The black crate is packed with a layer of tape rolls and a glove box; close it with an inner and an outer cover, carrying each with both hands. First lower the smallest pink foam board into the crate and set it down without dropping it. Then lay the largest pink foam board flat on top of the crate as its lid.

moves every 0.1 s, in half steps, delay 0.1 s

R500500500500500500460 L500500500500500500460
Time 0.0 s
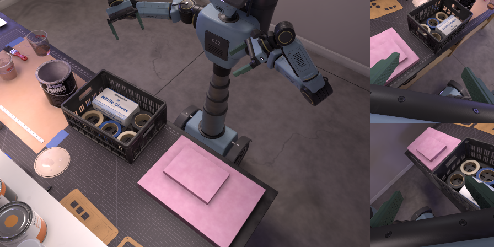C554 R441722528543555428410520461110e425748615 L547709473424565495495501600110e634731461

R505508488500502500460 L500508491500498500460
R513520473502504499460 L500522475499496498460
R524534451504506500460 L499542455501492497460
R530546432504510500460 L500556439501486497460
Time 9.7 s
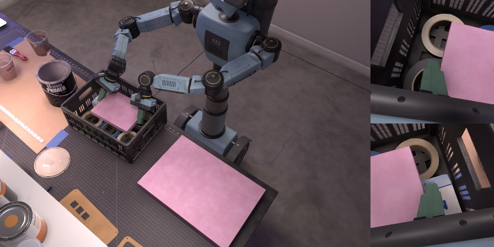C554 R396804501454582466423483562000e428763594 L450803466483581444412513546000e533756490

R489478508 L510478493
R496464505 L504458498
R500444500 L500436500
R502430499 L503418496
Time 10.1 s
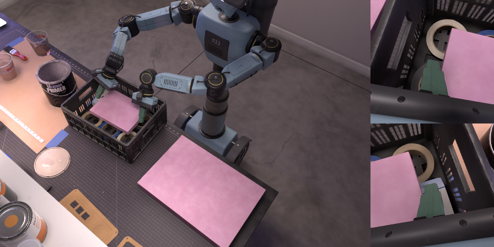C554 R394800502453582466424483562000e427761595 L451798465483581444412513546000e535754487

R511422492 L517412484
R524424481 L537420467
R540442468499498498500 L558444447499498498500
R549462461 L573472432
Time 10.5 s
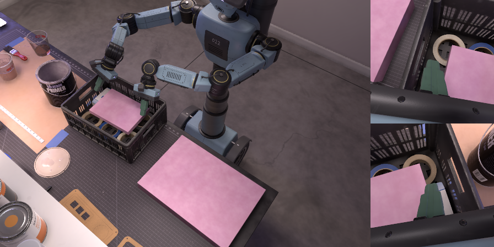C554 R397782499454582465423483562000e426755592 L457779460483581444412513545000e538745481

R552478457498500496500 L579490427499500498500
R552486457 L583500425499500498500
R552492457498498496500 L582508428498500496500
R552496457 L580510429
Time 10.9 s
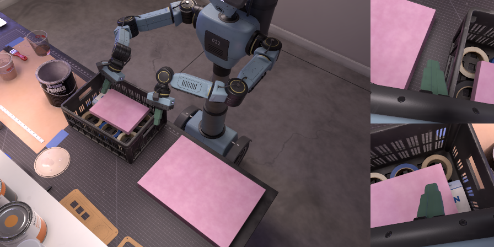C554 R409778490456582464423485562000e428753583 L474777444484580443412514545000e554744467

R552496457498498496500 L580512429499500498500
R552498457 L582514428499498498500
R553498459496500497500 L582514428498498496500
R553498459496500497500 L579514427
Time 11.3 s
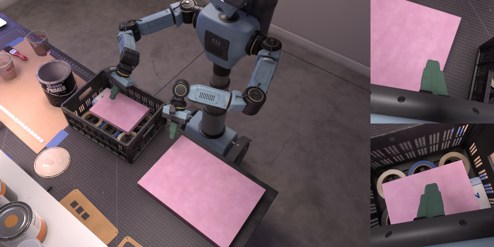C554 R420777481458583463422488561000e432753573 L492780429485580442412516544000e572746458

R550498458498498496500 L578514430497500499500
R552500457498498496500 L580514429497500499500
R553500459498498496500 L580514429498500496500
R551500460498498496500 L580514429
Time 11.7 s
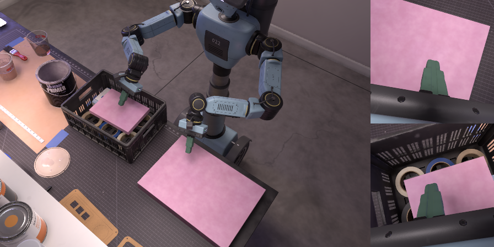C554 R432777472460583461421491560000e436753564 L509783413486579441412518544000e589748453

R550500458498498496500 L579514427499500498500
R552500457496498497500 L581514426496500497500
R554500456496500497500 L582516428
R553500459498500496500 L580516429499498498500
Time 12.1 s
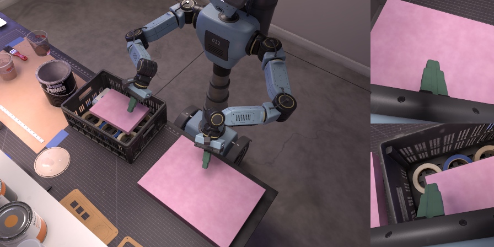C554 R443777463463583459420494560000e442752555 L527786397488579439413521544000e603749453

R551500460498498496500 L580514429499498498500
R550502458495498496500 L579514427
R550504458 L578516430496500497500
R552504457498498496500 L578518430
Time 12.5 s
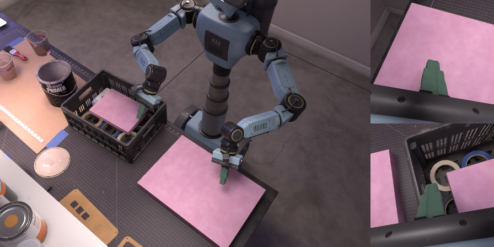C554 R454777453466583457419497559000e450752547 L544789382489578439412522543000e613750454

R550506458498498496500 L579520427
R548512459498498496500 L579520427499500498500
R548522459496498497500 L575524429
R548534459496498497500 L572530431497500499500
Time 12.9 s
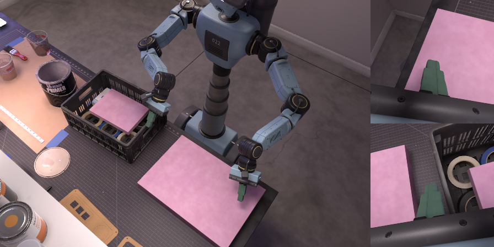C554 R464779445468584456419500558000e460751539 L559793368490578438413524543000e618752455

R540556461497498495500 L565540434
R531578464497498495500 L553548443
R514596475495498496500 L530552462499500498500
R503602485 L508552480
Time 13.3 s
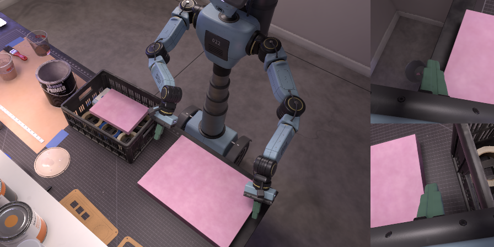C554 R473793436471584453418504557000e469755534 L575803353491577437413524543000e614755454

R498592492498500496500 L497544490
R497576495498498496500 L496538493
R498558496 L499528494
R496544497 L498520496
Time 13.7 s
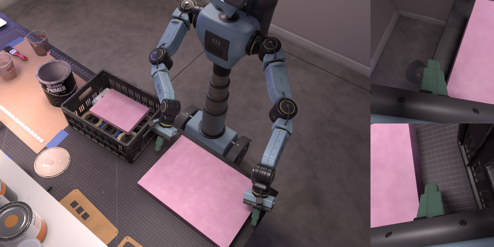C554 R473810434474584452418506556000e473764534 L575811351491577437413525543000e607759454

R499522498
L500504500
hold
hold
R510506493500502500500 L490506507499498498500
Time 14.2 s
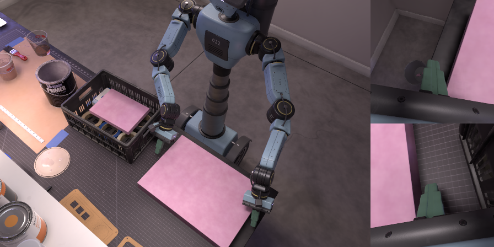C554 R473816434474584452417507556000e474766534 L575814350491577437413525543000e605760454

R520512483 L481512515
R527510479 L478512518
R523506483 L480508517
R518502486 L479506516
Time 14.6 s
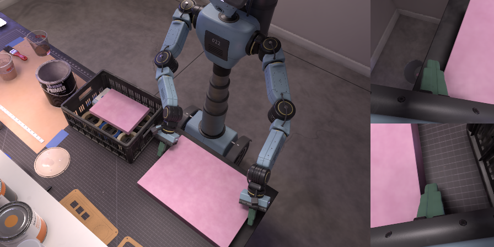C554 R476818431473584452418506557000e481765531 L572815352493577437413526542000e606761455

R520500487 L475502513501502502500
R523490488 L476492510
R523474488 L478476509
R522452491 L478454509
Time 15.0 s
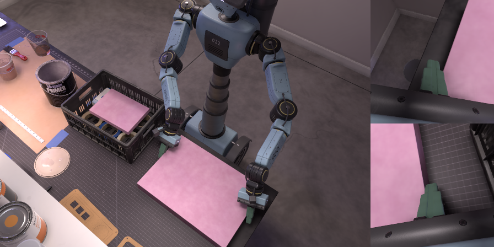C554 R477818430471584453419505558000e485763530 L571816354493577436413527541000e608761455

R523434492 L478436509
R520414492 L480416508502502504500
R518396491495494496500 L481400508503504505500
R515390494 L479392511504504507500
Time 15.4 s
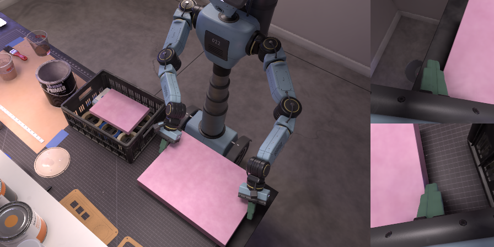C554 R478806429471584454419505558000e483758529 L570803355493577437413526542000e611755454

R507392501 L475392517504504507500e510450497
R490400512496494497500 L463400528504506507500
R473408526495494496500 L447410541504506507500
R456426541495494496500 L431426554504506507500
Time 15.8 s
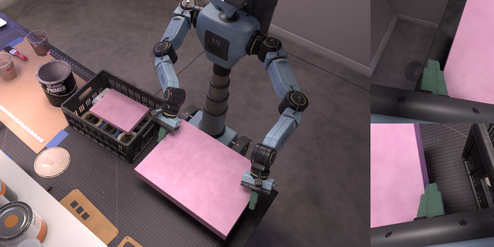C554 R476784430473584452418506557000e477748530 L567782358488578439413522544000e614746454

R443442550 L423442563506504508500
R435458557498494496500e421510548 L417458571506504508500
R431468559498494496500e424512553 L414468572505506509500
R429478562496494497500 L413478575505506509500
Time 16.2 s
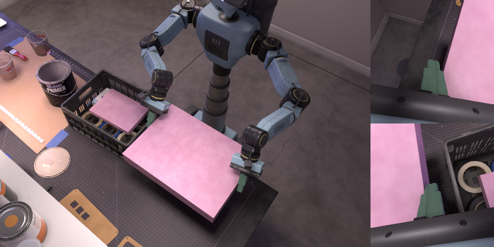C554 R463771441475583450417508555000e460747538 L553769370483580442414516548000e614742453

R425480564 L412482578506506508500
R423484565498496496500 L412484578506506508500
R423486565498494496500 L413486575507506510500
R423488565 L415488574507506510500
